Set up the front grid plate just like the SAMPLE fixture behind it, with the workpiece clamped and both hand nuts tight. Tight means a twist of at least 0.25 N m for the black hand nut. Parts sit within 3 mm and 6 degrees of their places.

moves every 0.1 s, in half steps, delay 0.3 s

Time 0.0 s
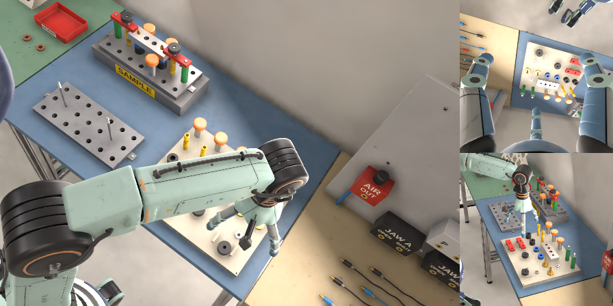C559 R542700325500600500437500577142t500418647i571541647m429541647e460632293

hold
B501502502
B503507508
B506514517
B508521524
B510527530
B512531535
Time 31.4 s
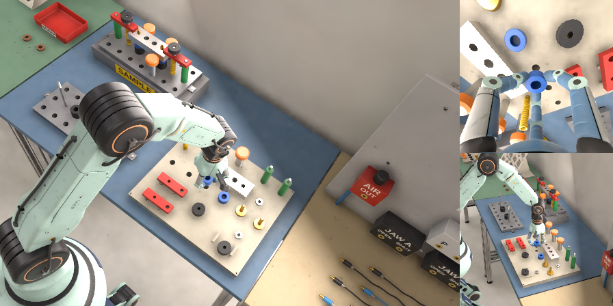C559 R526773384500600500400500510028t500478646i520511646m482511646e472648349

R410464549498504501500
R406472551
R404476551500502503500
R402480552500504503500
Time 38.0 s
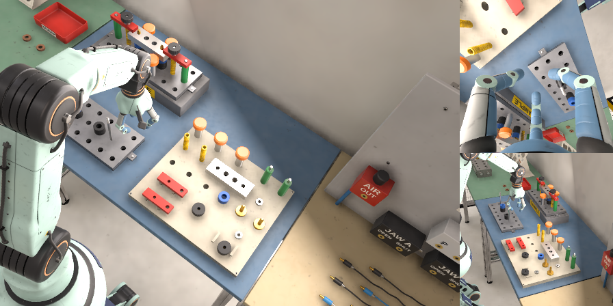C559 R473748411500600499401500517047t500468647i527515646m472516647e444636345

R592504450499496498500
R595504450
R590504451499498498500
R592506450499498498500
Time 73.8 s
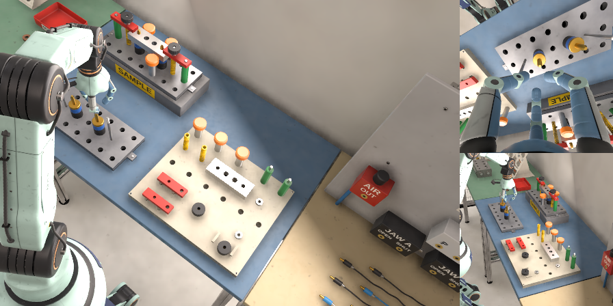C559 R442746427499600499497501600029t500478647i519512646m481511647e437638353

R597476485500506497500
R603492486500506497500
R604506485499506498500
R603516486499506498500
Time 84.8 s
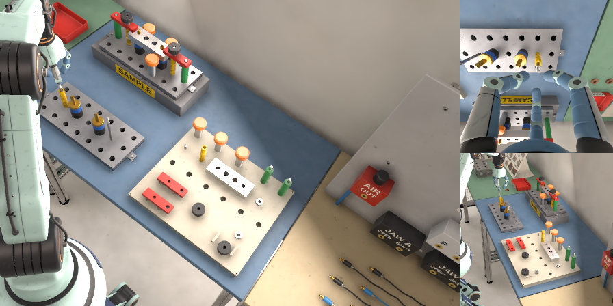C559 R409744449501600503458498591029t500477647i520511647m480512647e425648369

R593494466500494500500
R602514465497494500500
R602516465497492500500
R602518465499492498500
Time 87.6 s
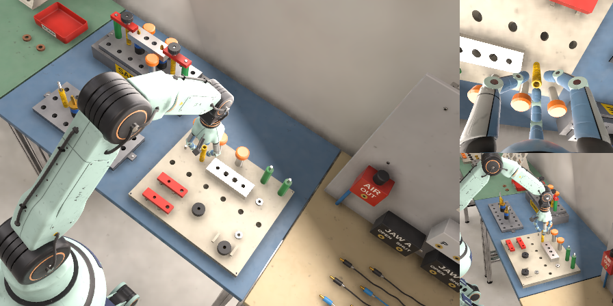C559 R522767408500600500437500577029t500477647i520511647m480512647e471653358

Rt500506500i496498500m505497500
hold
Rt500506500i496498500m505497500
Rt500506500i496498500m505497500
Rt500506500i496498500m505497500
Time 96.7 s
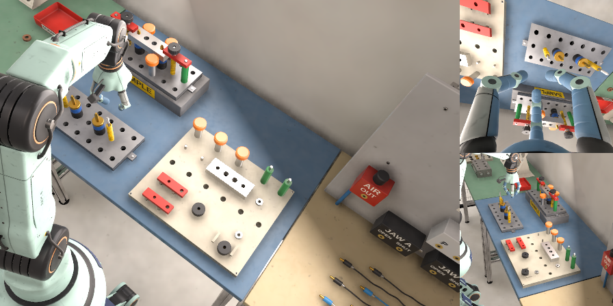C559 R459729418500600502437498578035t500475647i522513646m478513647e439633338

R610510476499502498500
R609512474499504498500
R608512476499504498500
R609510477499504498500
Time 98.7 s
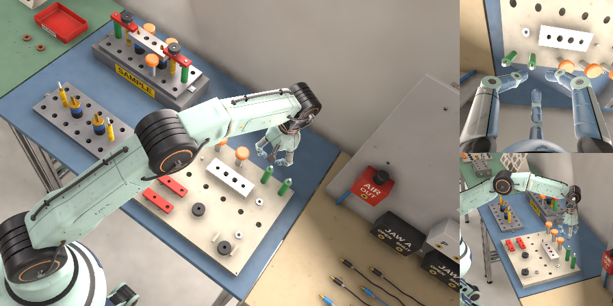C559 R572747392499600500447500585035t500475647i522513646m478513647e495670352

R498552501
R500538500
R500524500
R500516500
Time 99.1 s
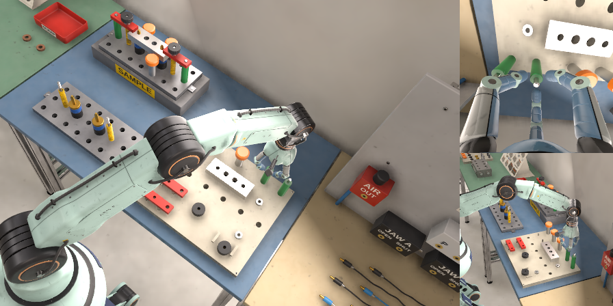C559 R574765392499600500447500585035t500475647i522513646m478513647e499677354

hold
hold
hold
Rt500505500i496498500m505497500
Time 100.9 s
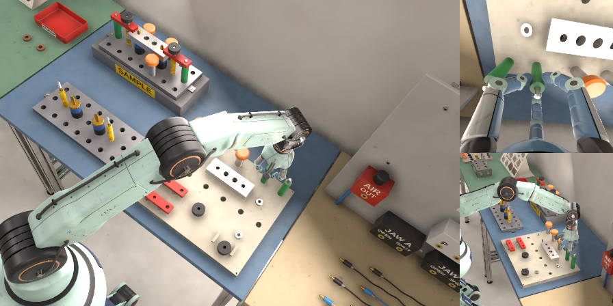C559 R574768392500600500447500585017t500484646i516509646m486508646e500679354

hold
hold
hold
R496476501
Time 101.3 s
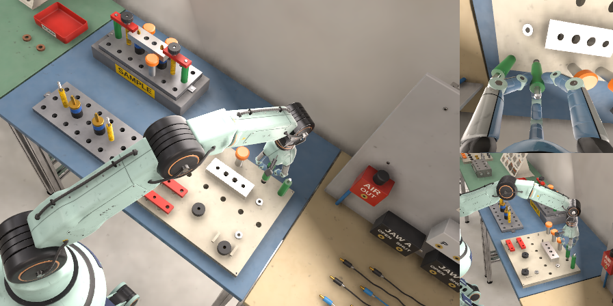C559 R574763392500600500447500585017t500484646i516509646m486508646e499677354

R488448504
R466430511
R447424518500502500500
R427430525
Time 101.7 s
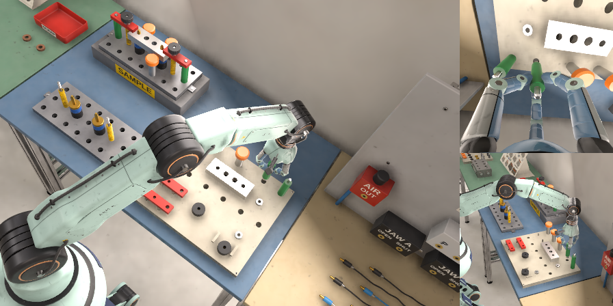C559 R573759392500600500447500585017t500484646i516509646m486508646e498676354

R414446531
R407458534500502500500
R402468535
R400476536500502503500
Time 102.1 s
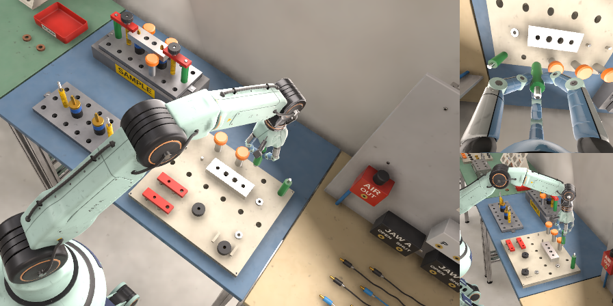C559 R561744397500600500448500585017t500484646i515509646m486508646e489664353

R402482535500502503500
R399484537500502503500
R400484536500502503500
R400484536500502503500
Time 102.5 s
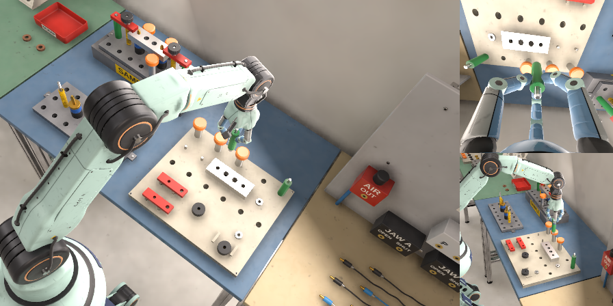C559 R539738405500600500449500586017t500484646i515509646m486508646e475652353

R399484537501502502500
R400484536500502500500
R400482536498502501500
R399482537500502503500
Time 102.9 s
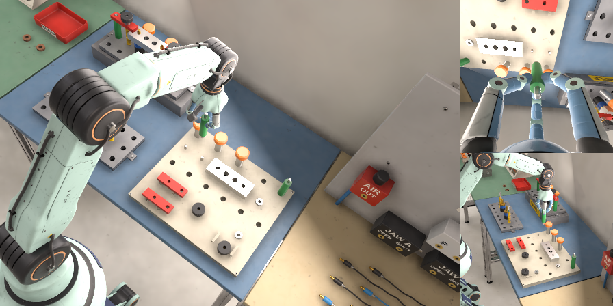C559 R517735413500600500450500587017t500484646i515509646m486508646e463645352

R400484536
R400484536501502502500
R399484537501504502500
R400484536
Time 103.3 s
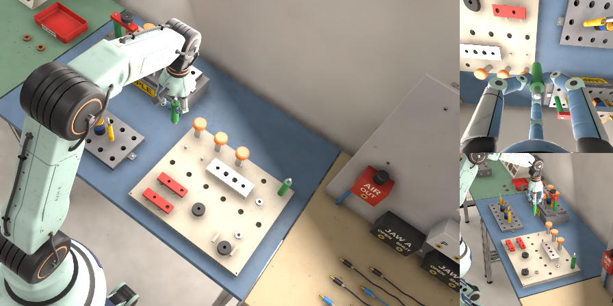C559 R495731421500600499452500588017t500484646i515509646m486508646e453641351

R400484536500502503500
R399484537
R400484539501502502500
R403484536
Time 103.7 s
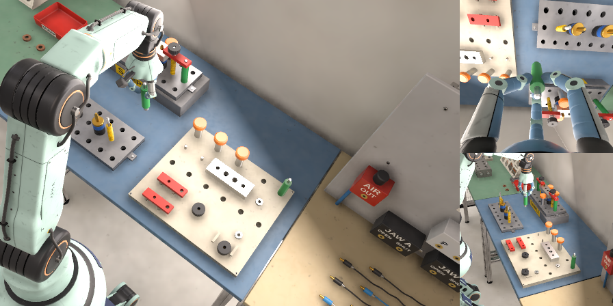C559 R473728429500600500453500588017t500484646i515509646m486508646e446639350

R400484536500502503500
R400484536500502503500
R399484537501502502500t500520489m524485483
R399486537501502502500
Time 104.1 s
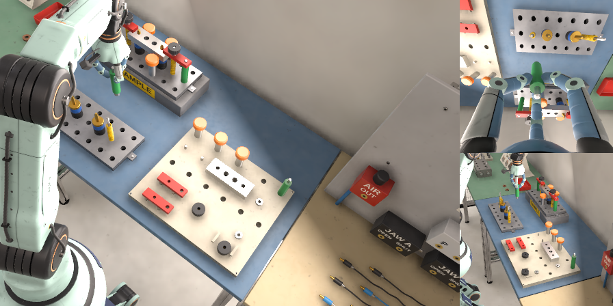C559 R452724437500600500455500589017t500484646i515509646m486508646e440639353

R399488537
R399500537501502502500
R403514536
R411536533501502502500
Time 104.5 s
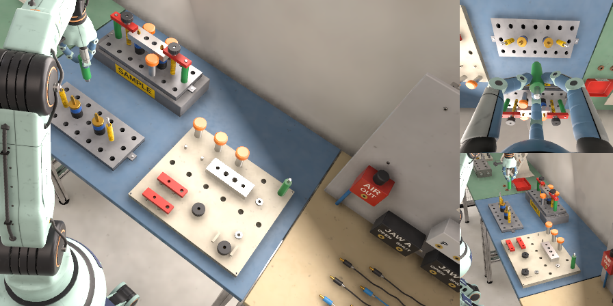C559 R429721445499600500456500590017t500484646i515509646m486508646e434641359

R419558530500502503500
R437576525
R449590519501502502500
R466598511
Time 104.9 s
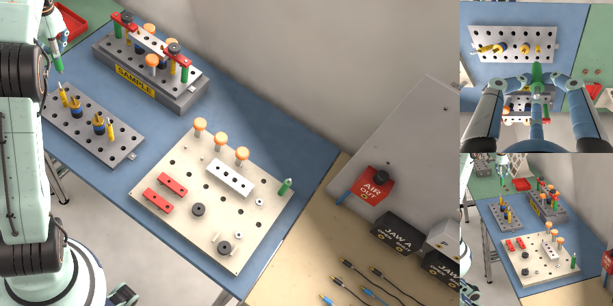C559 R409726453499600500457500590017t500484646i515509646m486508646e426647368

R479602508
R487594506
R494578502
R498556501
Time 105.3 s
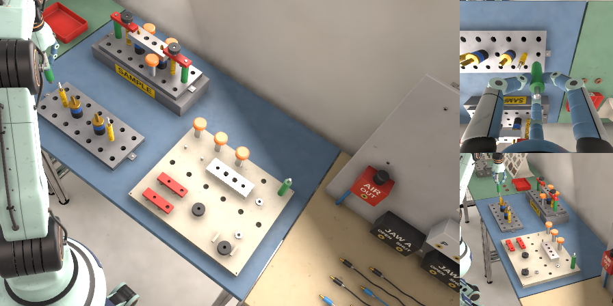C559 R399746457498600499458500591017t500484646i515509646m486508646e421654376

R500538500500500500500i476484483m525486483
R500518500
hold
hold
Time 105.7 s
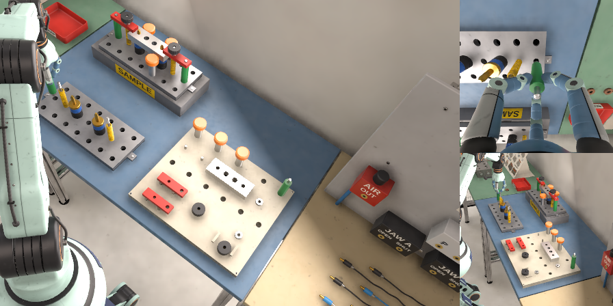C559 R397762457498600499458500591017t500484646i515509646m486508646e419660382

hold
R502500499502500499500
R500504497
R499512498
R500518500
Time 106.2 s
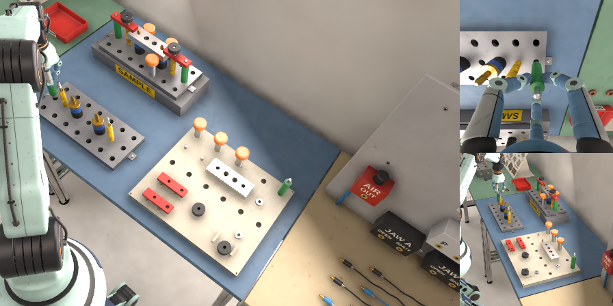C559 R397763457498600500458500591017t500484646i515509646m486508646e419660382

R500516500
R500512500
R500514500
R501516502
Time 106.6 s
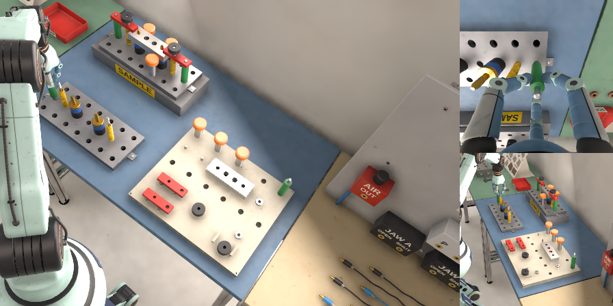C559 R397766457499600500458499591017t500484646i515509646m486508646e419661383

R501512502
R500506500
hold
hold
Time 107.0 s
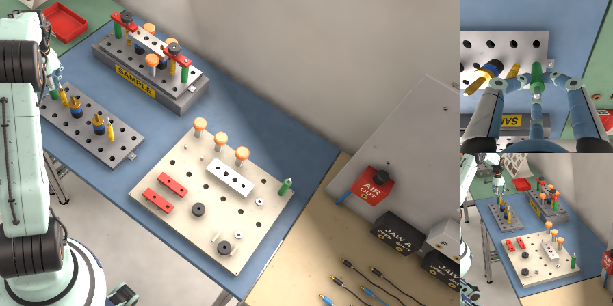C559 R397770457499600500458499591017t500484646i515509646m486508646e419662384

hold
R500502500t500511495i487491493m513492493
Rt500499500i499500500m501500500
Rt500498500i502501500m498501500
Rt500496500i503502500m497502500
Rt500493500i506503500m493504500
Rt500493500i506503500m493504500
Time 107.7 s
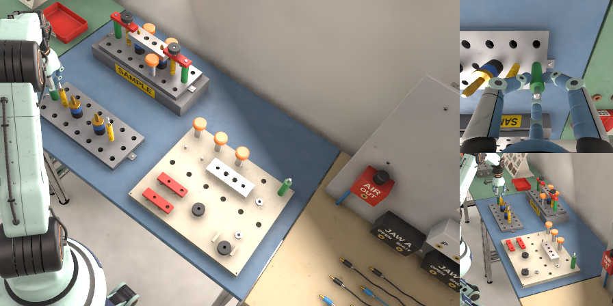C559 R397770457499600500458499591020t500482647i517510646m485509647e418663384

Rt500496500i503501500m495502500
Rm498501500
R500486500
R500462500
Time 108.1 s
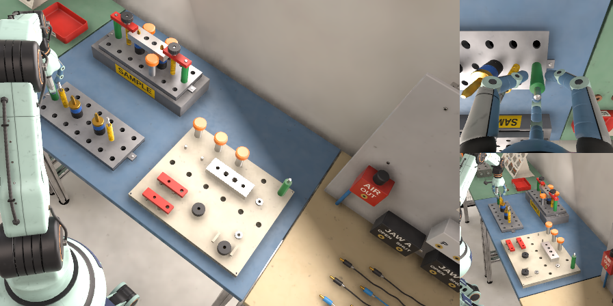C559 R397770457499600500458499591034t500475646i522513646m479513647e418663384

R502434499
R503410498
R509396496
R519394492
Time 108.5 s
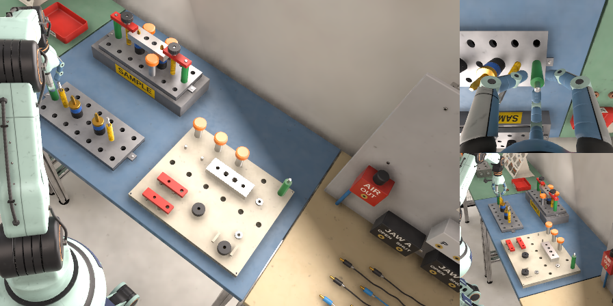C559 R397765457499600500458499591035t500475646i522513646m478513647e419661383

R538414485
R565446474499498498500
R586474466
R598490462
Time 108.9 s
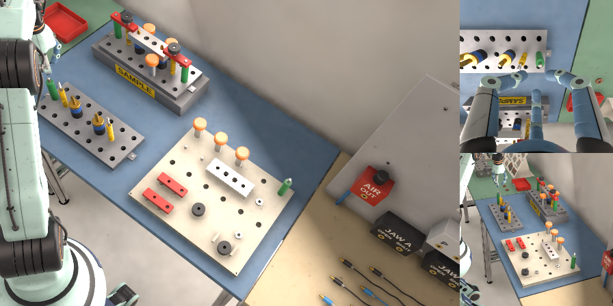C559 R401743456499600501458499591035t500475646i522513646m478513647e421653376

R600500461500498500500
R600502461
R600500461499498498500
R600500461
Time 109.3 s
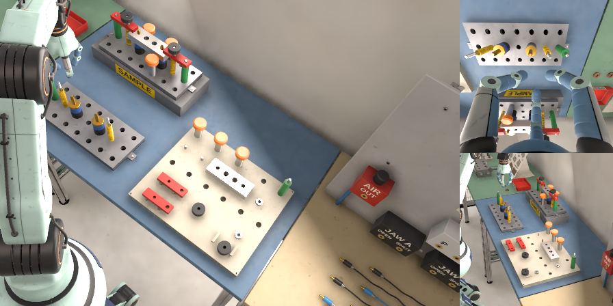C559 R420737448499600501457499590035t500475646i522513646m478513647e429646367

R602500460499498498500
R600500461499498498500
R600502461499498498500
R600502461499498498500
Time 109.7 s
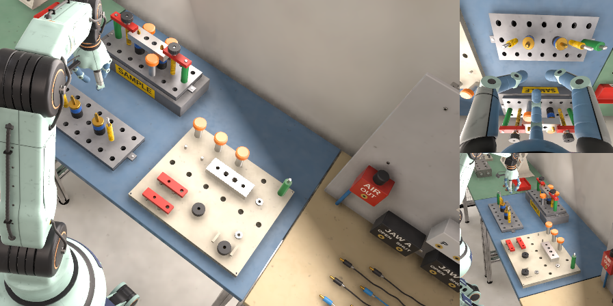C559 R442737439499600501456499590035t500475646i522513646m478513647e437642359

R600500461499498498500
R603500462499498498500
R603500462499498498500
R603500462499498498500
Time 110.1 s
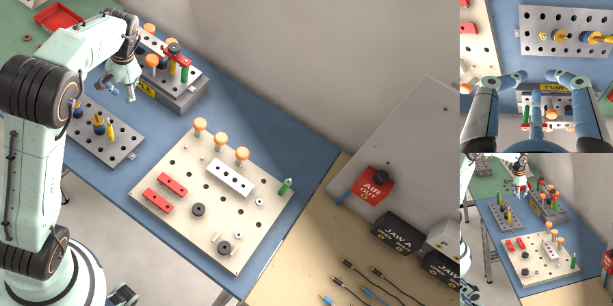C559 R461738432499600501455499589035t500475646i522513646m478513647e443640354

R602500460
R600502461500498497500
R600500461
R602500460499498498500
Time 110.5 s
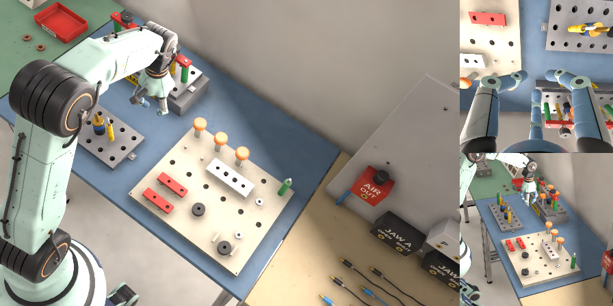C559 R487738422499600500453499588035t500475646i522513646m478513647e449640351

R602502460
R601502463499498498500
R603500462
R603500462500498497500
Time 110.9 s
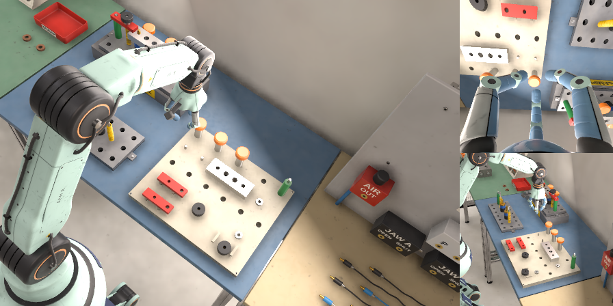C559 R508738413499600500452499588035t500475646i522513646m478513647e456642350

R600500461
R602500460499498498500
R600502461
R601502463499498498500
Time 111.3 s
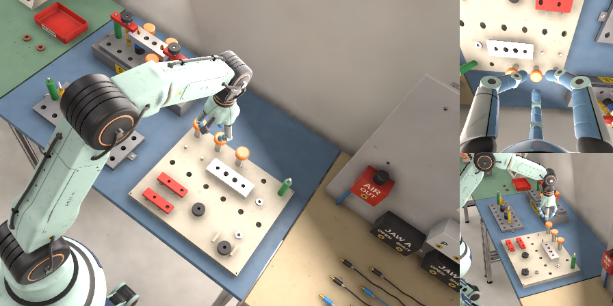C559 R531738404499600501450499587035t500475646i522513646m478513647e467646351

R600500461
R600500461500498497500
R600500461
R604502461500498500500
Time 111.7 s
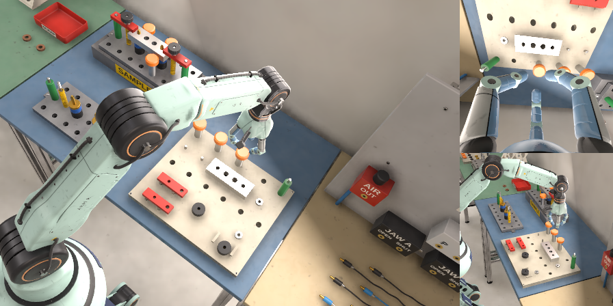C559 R553738396499600500449500586035t500475646i522513646m478513647e479654351

R598514462500498500500
R587534468500498497500
R567558477500498497500
R538586488
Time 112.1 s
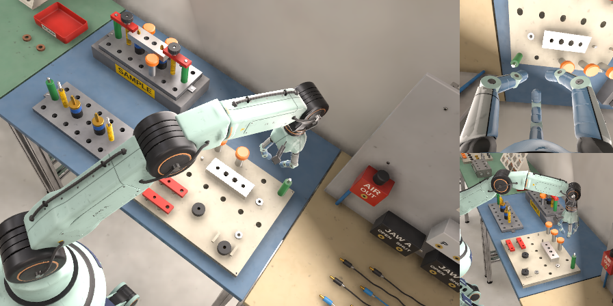C559 R575738387499600500448499585035t500475646i522513646m478513647e495668350

R518596495
R506584498
R500570500
R501552502
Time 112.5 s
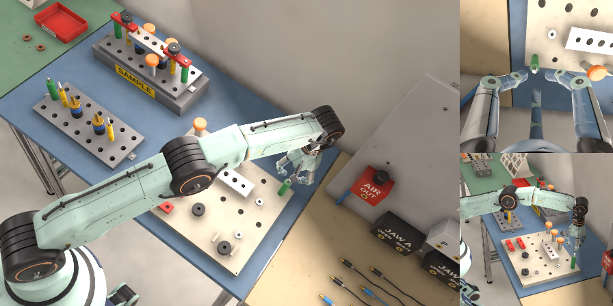C559 R587753382499600500447500585035t500475646i522513646m478513647e507686349

R500536500
R500524500
R500512500
hold
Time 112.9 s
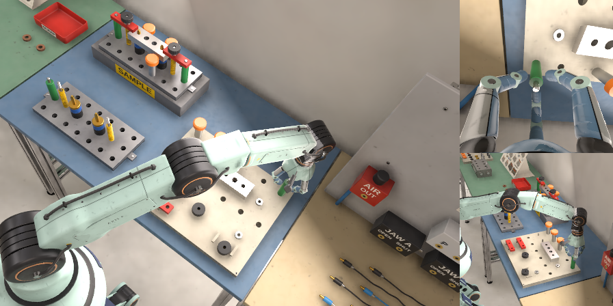C559 R588767382500600500447500585035t500475646i522513646m478513647e508690349

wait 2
Rt500505500i496498500m505497500
hold
Rt500505500i496498500m505497500
Rt500505500i496498500m505497500
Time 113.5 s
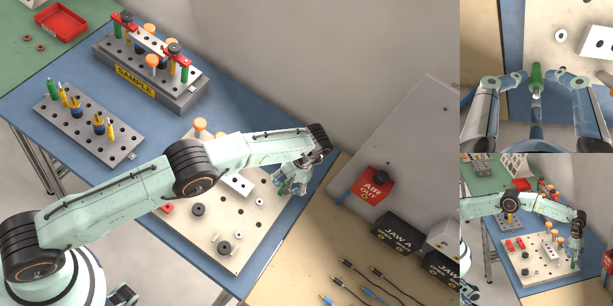C559 R587769382500600500447500585035t500475646i522513646m478513647e508691349

Rt500505500i496498500m505497500
Rt500502500i496498500m503498500
Ri499500500m502498499
Rt500509496i490494495m512493494
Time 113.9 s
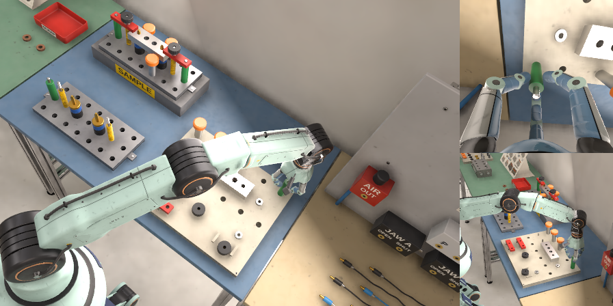C559 R587769382500600500447500585023t500481647i518510646m483510647e508690349

R500498500t500517491i481489488m522487486
R500494500t500522487i475485482m527484480
R500484500t500519490i478487486m523486484
R500474500t500514493i483490490m518489489
R500472500
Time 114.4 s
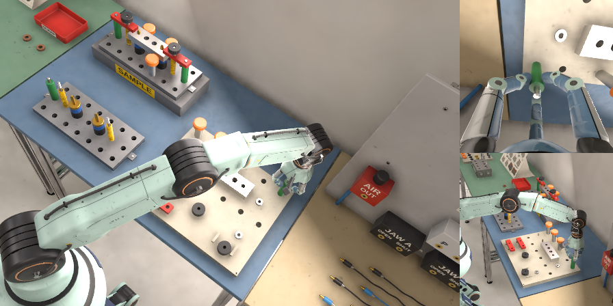C559 R587769382500600500447500585018t500483646i516509646m486509647e508690349

R498478501t500515493i481489489m519488488
R500486500t500518491i479488487m522486486
R500492500t500520489i477486484m524485483
Rt500521488i476486483m525485482
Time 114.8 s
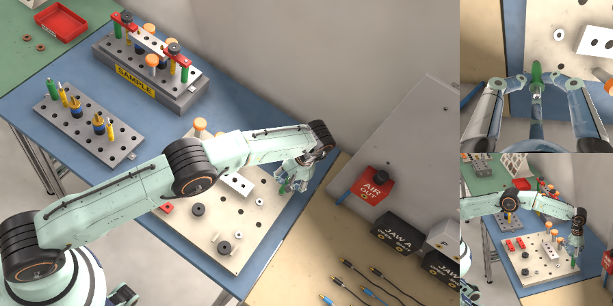C559 R588765382500600500447500585018t500483646i515509646m486509646e508689349

hold
Ri476486484
R491490501
R479472505
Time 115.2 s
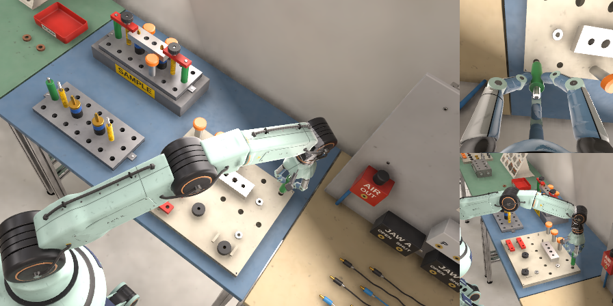C559 R587763382500600500447500585017t500484646i515509646m486508646e507689349

R455460512
R423464520
R401476523
R392484524
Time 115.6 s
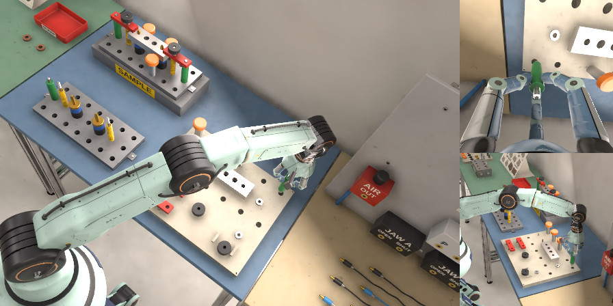C559 R585760383500600500447500585017t500484646i515509646m486508646e506685349

R392492524
R392498524
R392500527
R394500526
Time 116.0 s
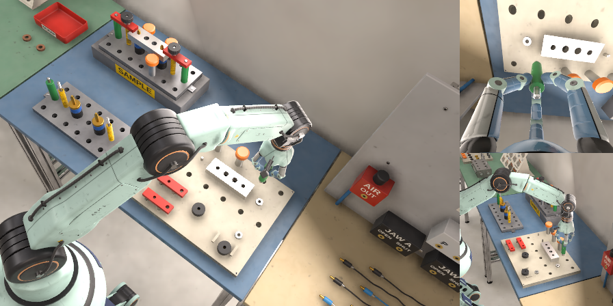C559 R569755387501600500447500585017t500484646i515509646m486508646e491665350

R394502523
R394502523
R394502526
R394502526
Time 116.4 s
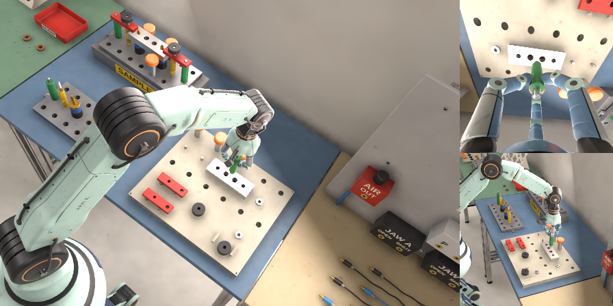C559 R543755393501600500447500585017t500484646i515509646m486508646e477652350

R394502526
R395500525
R392502524498500501500t500520489i477485484
R394502526
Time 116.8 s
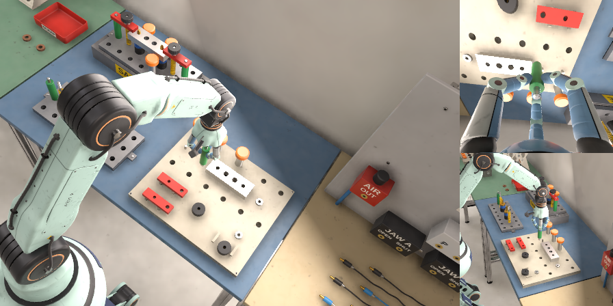C559 R519755399501600500447500585017t500484646i515509646m486508646e464645350

R396502527
R395502525
R395504525
R396508527
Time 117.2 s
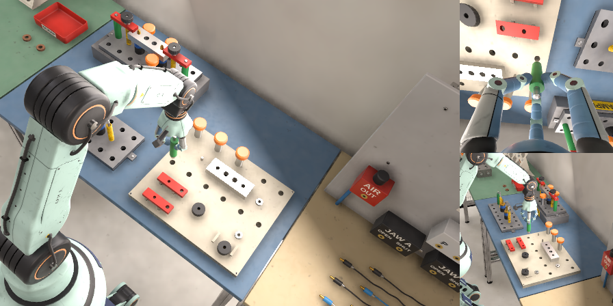C559 R496756405501600499447501585017t500484646i515509646m486508646e454640349

R401514526
R415520521
R439524514
R466526507
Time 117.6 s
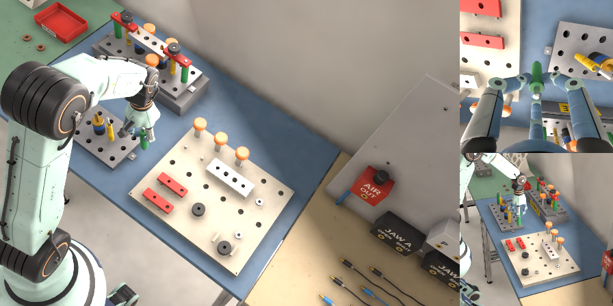C559 R473757410501600499447501585017t500484646i515509646m486508646e446638349

R488520504
hold
R500500500
hold
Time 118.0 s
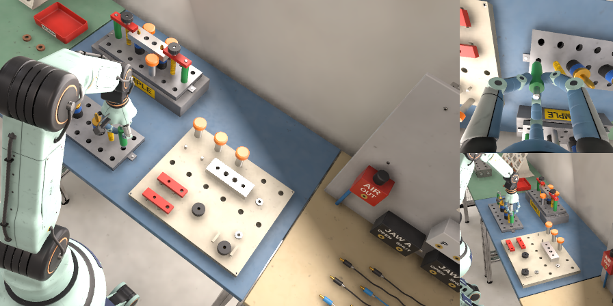C559 R459762414501600499447501585017t500484646i515509646m486508646e443639352

hold
R500502500502500499500
R500504500
R499512498
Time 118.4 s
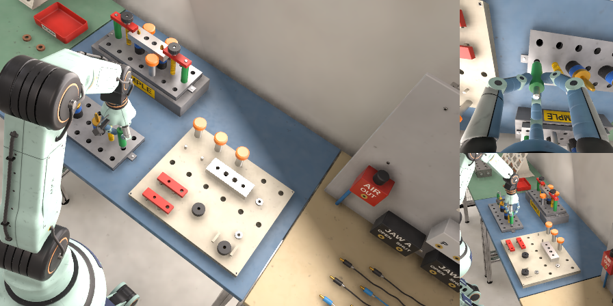C559 R459763414500600499447501585017t500484646i515509646m486508646e443639353

R499518498
R500518500
R501514502
R500514500
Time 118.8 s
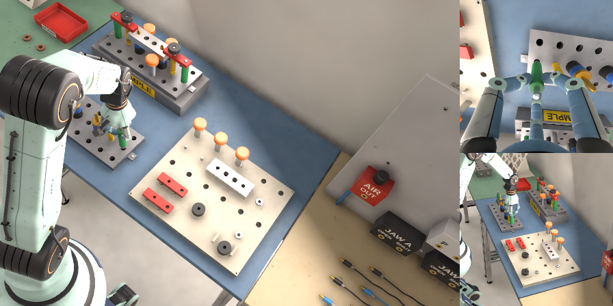C559 R458764414501600500447500585017t500484646i515509646m486508646e443640353

R500514500
R500512500
R500508500
Ri477484484
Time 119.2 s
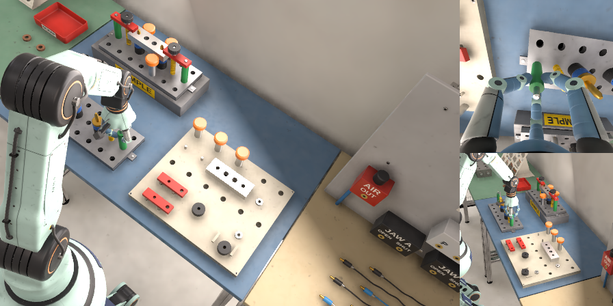C559 R459768414501600500447501585017t500484646i515509646m486508646e444641356

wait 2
Rt500511495i488491493m513492493
Rt500501500i499500500m501500500
Rt500498500i502501500m498501500
Rt500496500i503502500m497502500
Rt500490500i509505500m490506500
Rt500482499i516509500m484509499
